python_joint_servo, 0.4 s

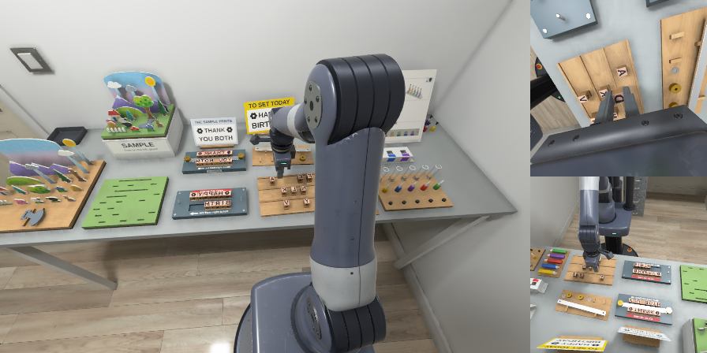R joints -8 36 89 0 55 96, 505 61 91, 0 0 -100, 100 3 0, 19. Torso joints 486. Base. Camera 16 148 685, 62 -5 -78, -7 -100 0
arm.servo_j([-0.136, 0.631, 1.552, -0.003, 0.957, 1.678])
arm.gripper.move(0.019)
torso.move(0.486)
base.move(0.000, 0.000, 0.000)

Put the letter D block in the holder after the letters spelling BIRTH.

arm.servo_j([-0.358, 0.605, 1.560, 0.000, 0.974, 1.910])
arm.gripper.move(0.000)
